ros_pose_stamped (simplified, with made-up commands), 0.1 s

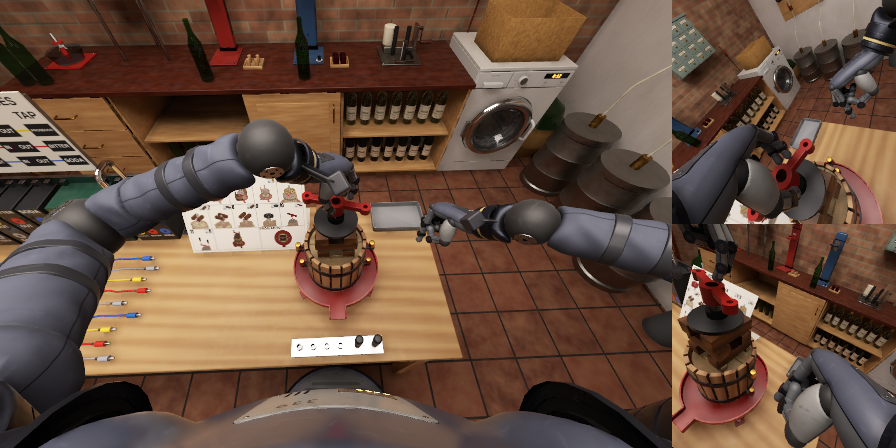R 438 -198 323, -10 38 -92, 97 26 0, 0, tips 21 44 80, 17 47 124, 6 44 74, -10 40 66, -22 38 60. L 461 -7 428, -2 -11 -99, -79 61 -5, 37, tips 15 -21 124, 24 -73 125, 6 -73 125, -10 -41 66, -22 -39 59. Base. Head 0 55. Camera 123 0 831, 57 0 -82, 0 -100 0
right_pose: {position: {x: 0.4375, y: -0.1983, z: 0.3233}, orientation: {x: -0.595, y: -0.778, z: -0.124, w: 0.161}}
right_gripper: {position: 0.0000}
right_thumb: {thumb_x: 0.0213, thumb_y: 0.0443, thumb_z: 0.0805}
right_index: {index_x: 0.0174, index_y: 0.0466, index_z: 0.1241}
right_middle: {middle_x: 0.0062, middle_y: 0.0435, middle_z: 0.0743}
right_ring: {ring_x: -0.0100, ring_y: 0.0399, ring_z: 0.0664}
right_little: {little_x: -0.0219, little_y: 0.0383, little_z: 0.0599}
left_pose: {position: {x: 0.4610, y: -0.0073, z: 0.4278}, orientation: {x: 0.441, y: -0.896, z: 0.045, w: 0.033}}
left_gripper: {position: 0.0374}
left_thumb: {thumb_x: 0.0152, thumb_y: -0.0208, thumb_z: 0.1240}
left_index: {index_x: 0.0240, index_y: -0.0732, index_z: 0.1252}
left_middle: {middle_x: 0.0062, middle_y: -0.0733, middle_z: 0.1249}
left_ring: {ring_x: -0.0102, ring_y: -0.0406, ring_z: 0.0657}
left_little: {little_x: -0.0216, little_y: -0.0391, little_z: 0.0594}
base: {forward: 0.0000, left: 0.0000, turn_left: 0.000}
head: {pan: 0.000, tilt: 0.961}

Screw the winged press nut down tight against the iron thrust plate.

right_pose: {position: {x: 0.4370, y: -0.1983, z: 0.3233}, orientation: {x: -0.595, y: -0.778, z: -0.124, w: 0.160}}
right_thumb: {thumb_x: 0.0210, thumb_y: 0.0441, thumb_z: 0.0802}
right_index: {index_x: 0.0175, index_y: 0.0480, index_z: 0.1248}
right_middle: {middle_x: 0.0061, middle_y: 0.0435, middle_z: 0.0749}
right_ring: {ring_x: -0.0101, ring_y: 0.0400, ring_z: 0.0665}
right_little: {little_x: -0.0220, little_y: 0.0382, little_z: 0.0602}
left_pose: {position: {x: 0.4239, y: -0.0145, z: 0.4121}, orientation: {x: 0.487, y: -0.872, z: 0.042, w: 0.033}}
left_gripper: {position: 0.0340}
left_thumb: {thumb_x: 0.0151, thumb_y: -0.0213, thumb_z: 0.1239}
left_index: {index_x: 0.0235, index_y: -0.0722, index_z: 0.1252}
left_middle: {middle_x: 0.0062, middle_y: -0.0720, middle_z: 0.1253}
left_ring: {ring_x: -0.0102, ring_y: -0.0407, ring_z: 0.0653}
left_little: {little_x: -0.0214, little_y: -0.0396, little_z: 0.0590}
